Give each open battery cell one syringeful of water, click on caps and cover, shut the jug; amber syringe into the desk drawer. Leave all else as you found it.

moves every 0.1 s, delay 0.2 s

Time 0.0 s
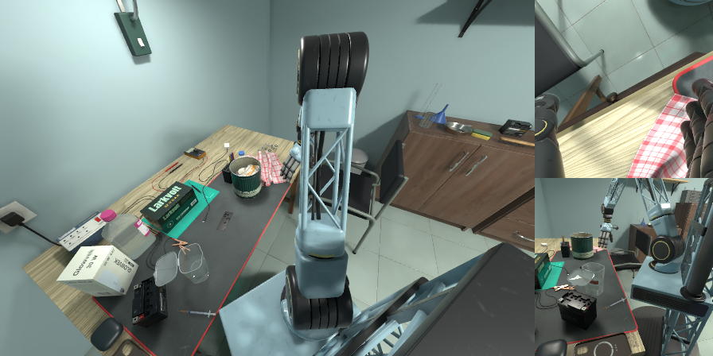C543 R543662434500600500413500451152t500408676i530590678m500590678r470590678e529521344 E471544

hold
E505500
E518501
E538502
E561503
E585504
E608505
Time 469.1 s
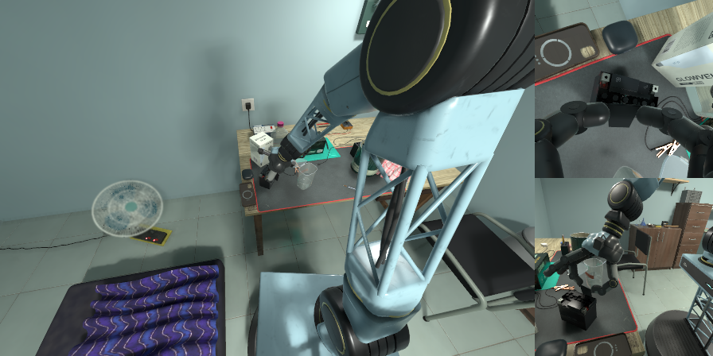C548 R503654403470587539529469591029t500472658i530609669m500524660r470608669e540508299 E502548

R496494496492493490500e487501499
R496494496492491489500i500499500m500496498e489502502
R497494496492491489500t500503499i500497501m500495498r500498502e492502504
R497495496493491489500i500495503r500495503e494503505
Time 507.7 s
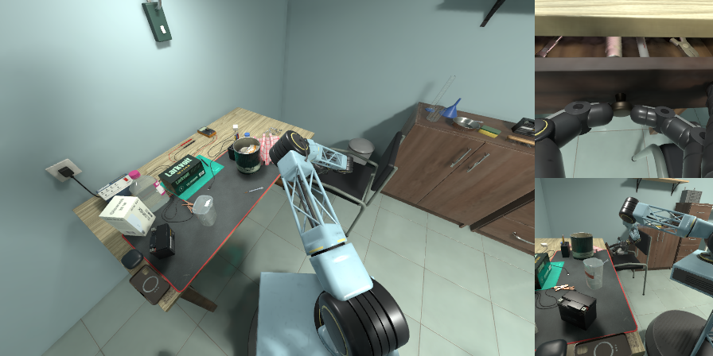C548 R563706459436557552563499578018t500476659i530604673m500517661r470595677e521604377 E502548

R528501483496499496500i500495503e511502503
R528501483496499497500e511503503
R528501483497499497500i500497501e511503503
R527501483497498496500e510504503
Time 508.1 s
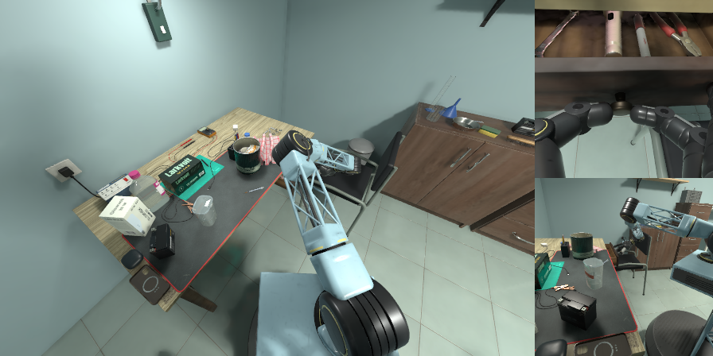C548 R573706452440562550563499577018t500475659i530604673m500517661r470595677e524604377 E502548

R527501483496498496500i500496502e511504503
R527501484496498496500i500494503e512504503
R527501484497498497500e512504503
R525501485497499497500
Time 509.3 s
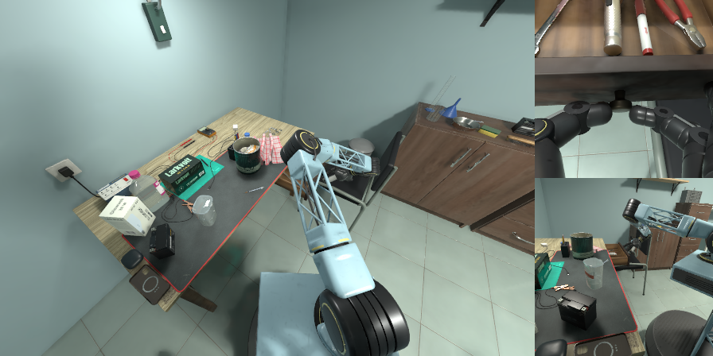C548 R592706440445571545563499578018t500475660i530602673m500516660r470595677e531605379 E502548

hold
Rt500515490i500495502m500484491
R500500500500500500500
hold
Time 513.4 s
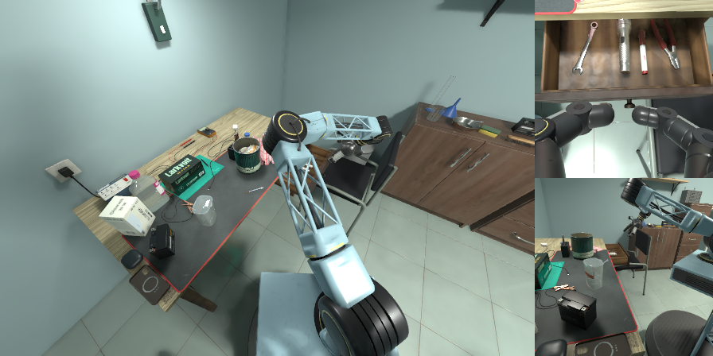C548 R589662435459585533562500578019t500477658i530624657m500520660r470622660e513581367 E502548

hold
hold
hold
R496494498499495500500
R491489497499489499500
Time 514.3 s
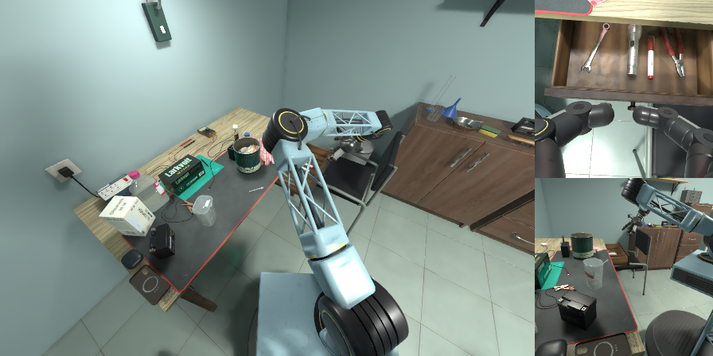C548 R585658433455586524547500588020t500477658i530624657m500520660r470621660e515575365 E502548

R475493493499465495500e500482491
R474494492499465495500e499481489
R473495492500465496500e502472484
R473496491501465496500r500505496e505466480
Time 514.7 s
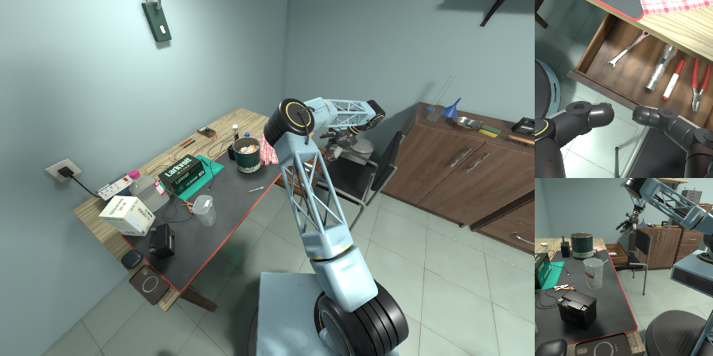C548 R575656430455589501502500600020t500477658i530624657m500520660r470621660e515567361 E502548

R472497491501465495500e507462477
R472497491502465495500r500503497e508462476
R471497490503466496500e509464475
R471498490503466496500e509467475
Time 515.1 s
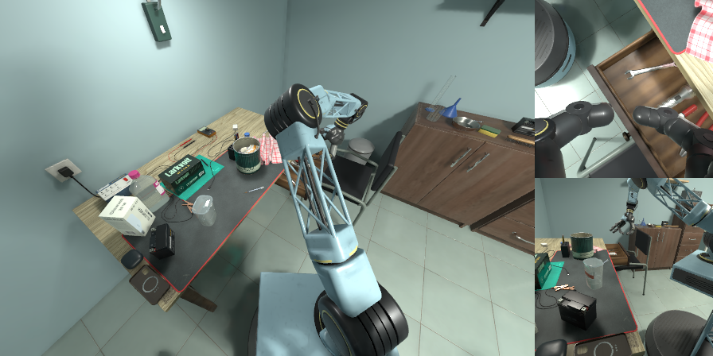C548 R564654425465592482454499589020t500477658i530624657m500520660r470625657e518552353 E502548

R470499490503465497500e506472476
R470499490504465497500e503475478
R470500489504466498500e503476477
R470500488504466498500e506477477
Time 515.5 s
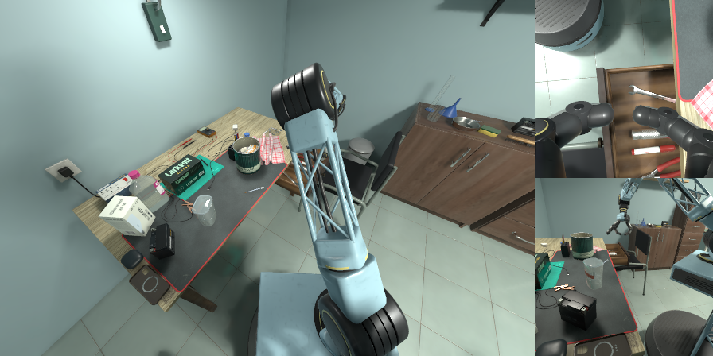C548 R553654421480594473417499556020t500477658i530624657m500520660r470625657e521540343 E502548

R470501489505465499500e505479478
R470502489505465500500e506480479
R470502488505466500500e505482480
R471502488505466500500e503484480
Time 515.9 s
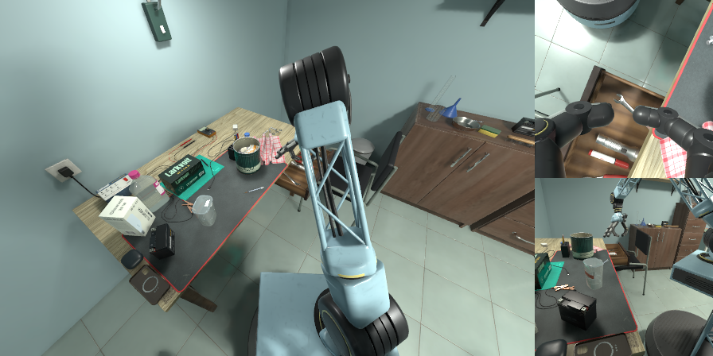C548 R541654417496596474400498510020t500477658i530624657m500520660r470625656e523532334 E502548

R471503488504466501500e507485481
R471504488504466502500e508486483
R472505488504466503500e504488484
R471505488504465503500
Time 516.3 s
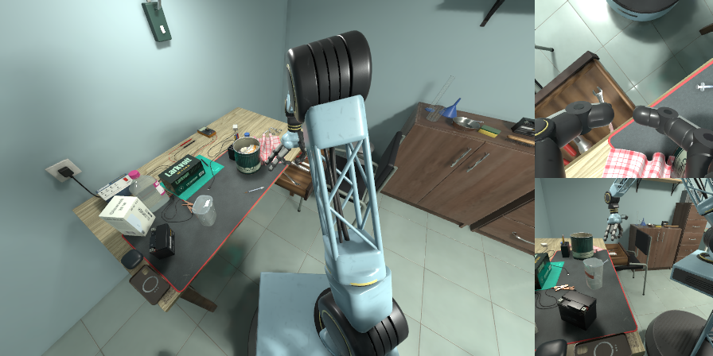C548 R529655412506598480408498461020t500477658i530624657m500520660r470625656e525525327 E502548

R471507488503465504500
R472507488503466504500
R473509488503466504500
R473510488502466505500
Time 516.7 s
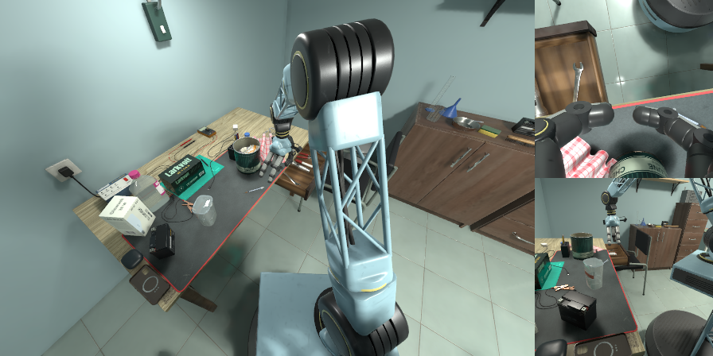C548 R517658408509599489438497422020t500477658i530624657m500520660r470625656e526522321 E502548

R474512489501466505500
R474514489501466505500e502499499
R474517489500466505500e501501503
R476519490500468505500e504504508
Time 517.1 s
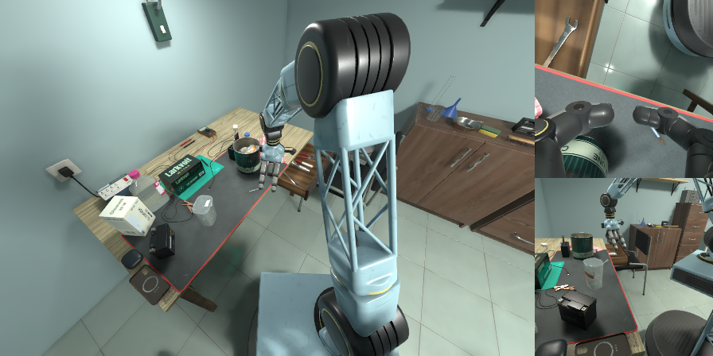C548 R506662403506600496482497402020t500477658i530624657m500520660r470625656e527520319 E502548

R480523492499474504500e511507515
R484525493499481503500e515509519
R489524496500489502500e514510520
R494519497e511508516
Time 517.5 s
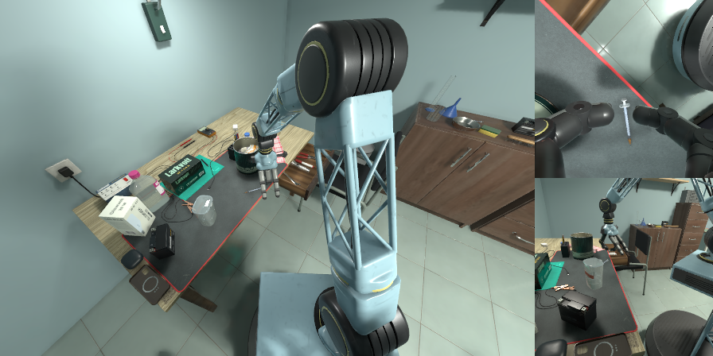C548 R497671399502600497524497403020t500477658i530624657m500520660r470625656e530523325 E502548

R497511498
R499504499
hold
hold
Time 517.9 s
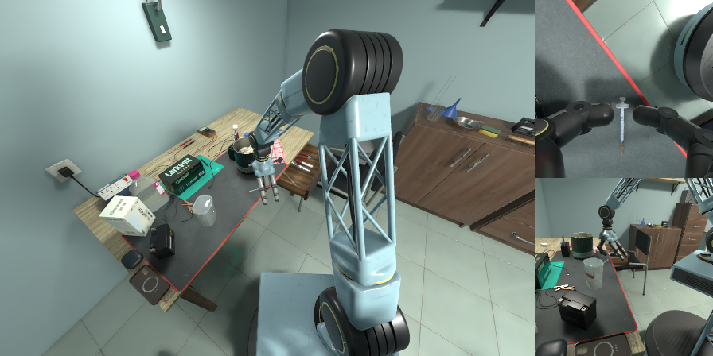C548 R494678398501600497530497405020t500477658i530624657m500520660r470625656e533525329 E502548

hold
R501508500e506505507
R501515500e509509513
R501518501e509510515
R500513501500500501500
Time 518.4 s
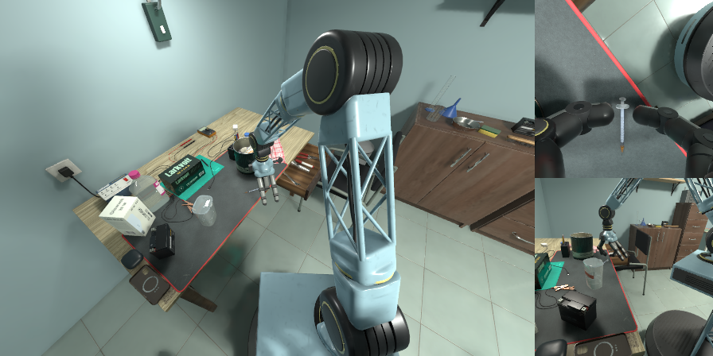C548 R495679398501600497530497405020t500477658i530624657m500520660r470625656e535527332 E502548

R500508500
hold
hold
hold
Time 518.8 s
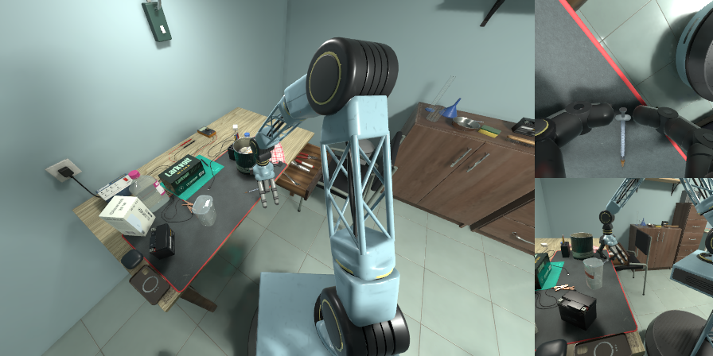C548 R495684398500600497530497405020t500477658i530624657m500520660r470625656e536529335 E502548

hold
R500501500
R500502500e504502504
R500503500e506503505
R500503500e507503505
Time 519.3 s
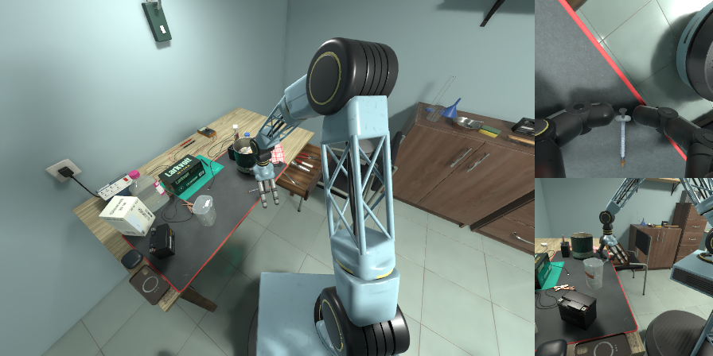C548 R495684399500600497530497405020t500477658i530624657m500520660r470625656e537529335 E502548

R500504500e506504505
R501500500e498499499
Rt500500501e495498498
R499499499
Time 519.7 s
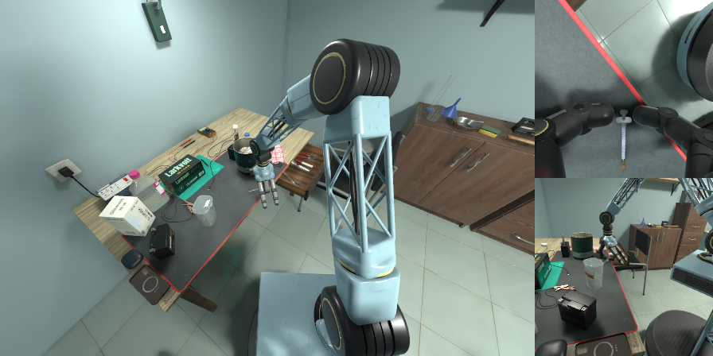C548 R495685399500600498530498404019t500477657i530624657m500520660r470625656e538530336 E502548

hold
hold
hold
Rt500503500m500498500
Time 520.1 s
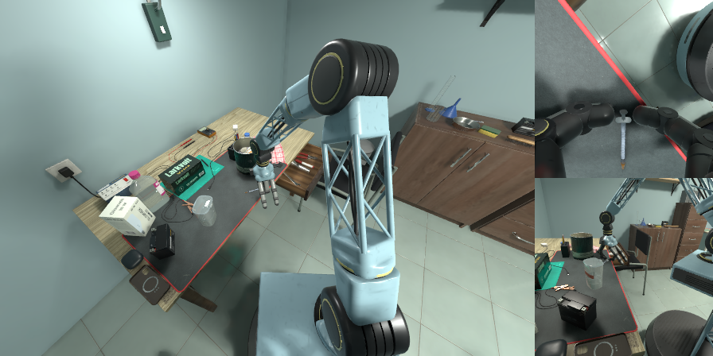C548 R495685399500600497530497405020t500477658i530624657m500520660r470625656e537530336 E502548

Rt500505500m500495500
Rt500505500
Rt500504500m500495500
Rt500504500m500495500
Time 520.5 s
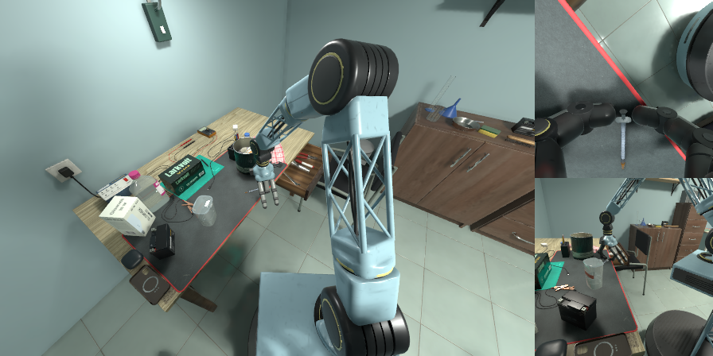C548 R495685399500600497530497405014t500480658i530624657m500517660r470625656e537530336 E502548

Rm500495500
Rt500504500m500495500
Rt500504500m500495500
Rt500500499i500500501m500499499r500499501
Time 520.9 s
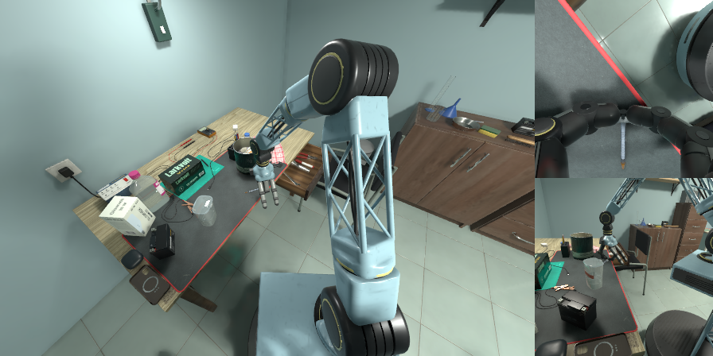C548 R495685399500600497530497405004t500484658i530624657m500512660r470625656e537530336 E502548

R501501500t500501498i500497503m500496497r500494505
Ri500493506r500493506
Rt500503498i500493506m500495498r500492506
Ri500492506r500492506
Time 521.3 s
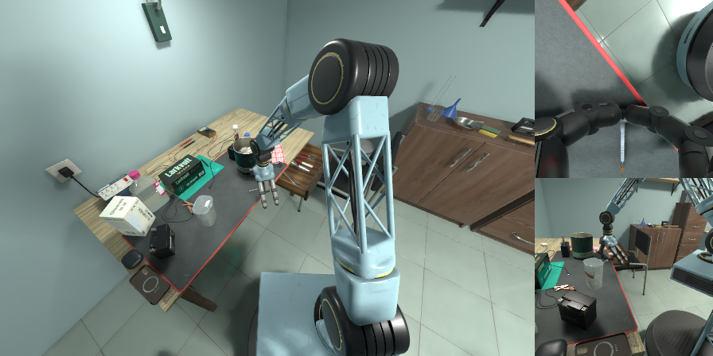C548 R495685399500600497530497405002t500485658i530623658m500510659r470622659e537530336 E502548

R500501500i500492506r500492506
Ri500492506r500492505
Ri500492505r500492505
Ri500492505r500492505
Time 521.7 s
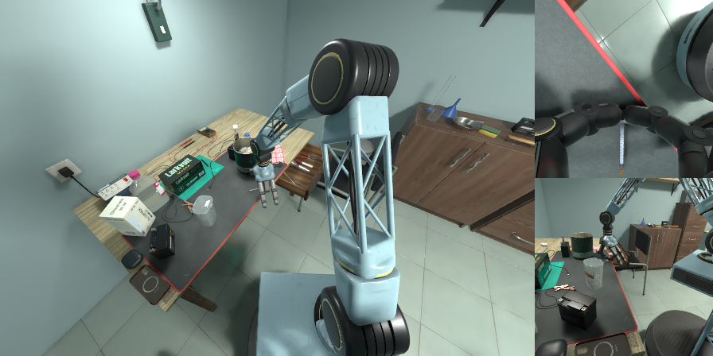C548 R495685399500600497530497405001t500485657i530613666m500510659r470612667e537530336 E502548

Ri500493504r500493504
Ri500494504r500494503
hold
hold
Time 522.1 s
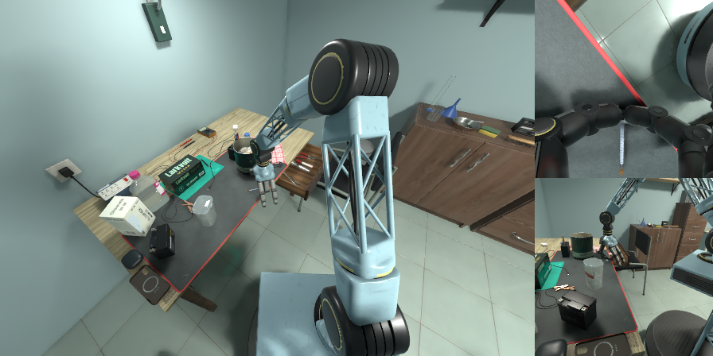C548 R495685399500600497530497405001t500485657i530604672m500510659r470603672e537530336 E502548

R500493500e506498499
R501487499i500501499e512495496
R507482498500502500500e514492492
R513481495499504499500
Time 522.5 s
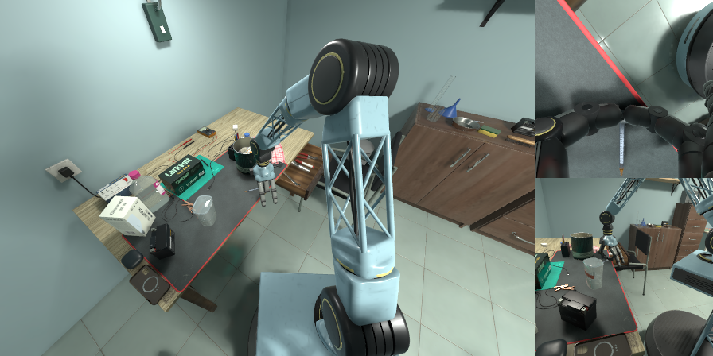C548 R495684399500600497530497404001t500485657i530601674m500510660r470600673e540529335 E502548

R525482492498508498500i500498500
R536485490497511498500
R547490491495515497500
R551493493495517497500
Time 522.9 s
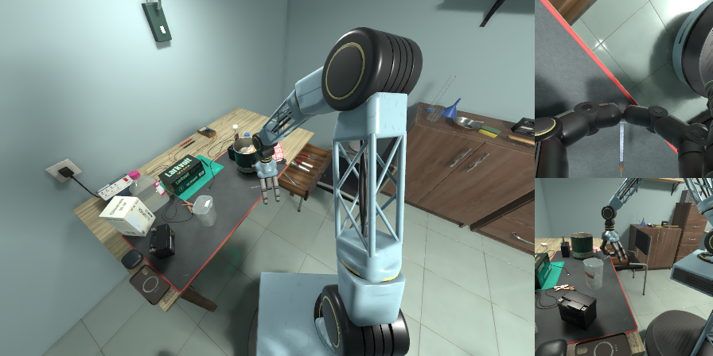C548 R502677396502600496522496403001t500485657i530600673m500510660r470600673e545524329 E502548

R553496498494518497500
R554498503494519498500
R553501511493519498500
R552504516493519498500e515511515
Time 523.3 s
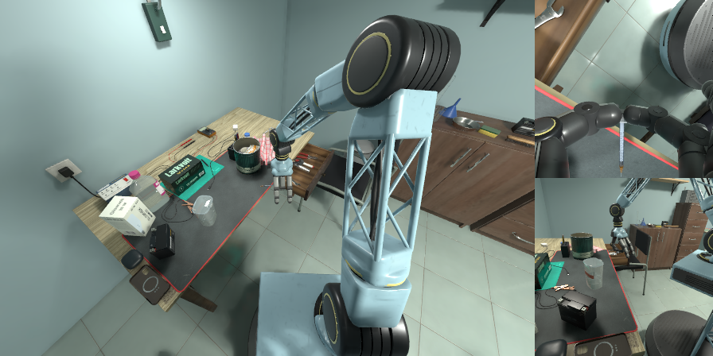C548 R523674394503599488498488401001t500485657i530600673m500510660r470600673e553522327 E502548

R549506523493519498500
R546508528494519498500
R542510533494519499500
R538512537494518500500
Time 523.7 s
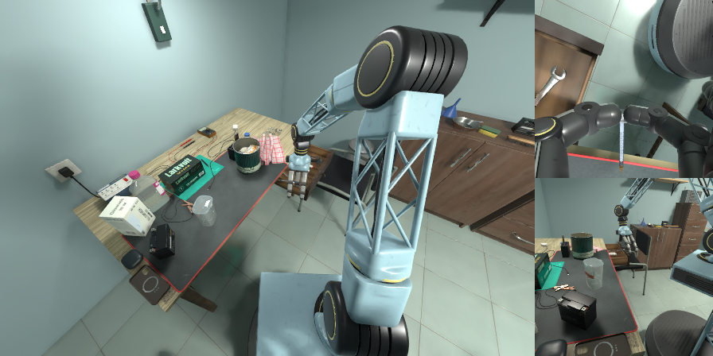C548 R543675401501598478471479407001t500485657i530600673m500510660r470600673e560529335 E502548

R532514542494518500500
R528516545495517500500
R523519546496516500500
R519521545496515501500
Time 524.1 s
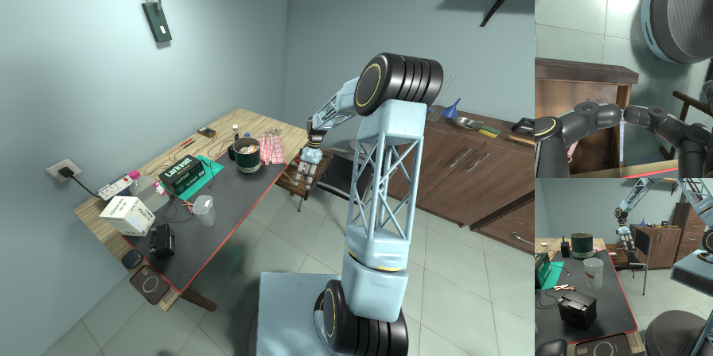C548 R558680417494595470448472419001t500485657i530600673m500510660r470600673e567543349 E502548

R514523540497512501500
R509523533498509501500
R504521522
R502518513e498519512
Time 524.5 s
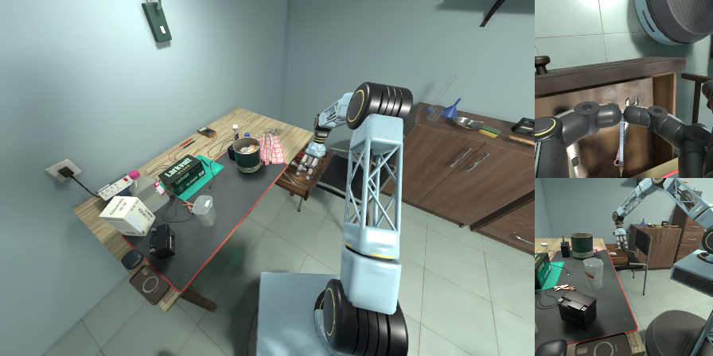C548 R565689433487593466434466433001t500485657i530600673m500510660r470600673e571561362 E502548

R500511505501500500500
R499503502
hold
hold
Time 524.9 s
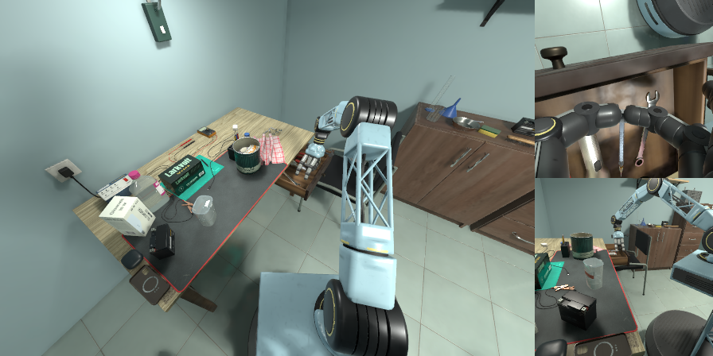C548 R566695439485593466432465435001t500485657i530600673m500510660r470600673e571567365 E502548

hold
Rt500502500m500495497
R499500500
hold
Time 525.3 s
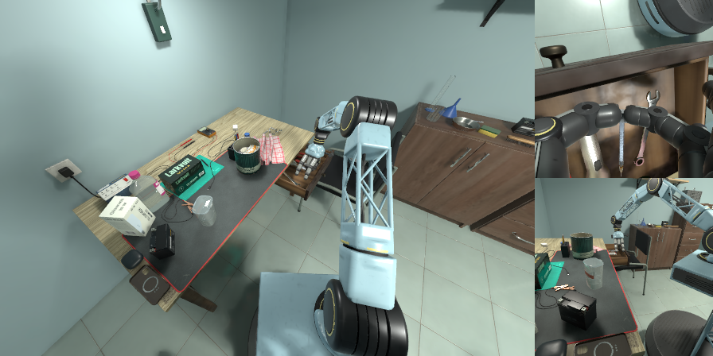C548 R566695439485593466432466435001t500485657i530600673m500510660r470600673e571566365 E502548

hold
hold
R501508499499500499500
R501517499498499498500
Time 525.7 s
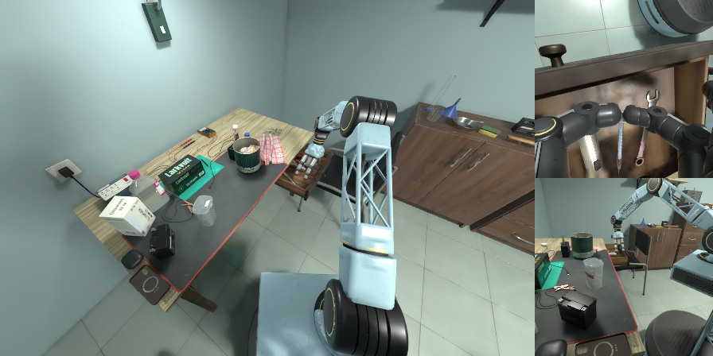C548 R565695439485593466432466435001t500485658i530600673m500509660r470600673e571566365 E502548

R501523499498499498500
R502522499498499498500
R502519499498499497500
R501517500
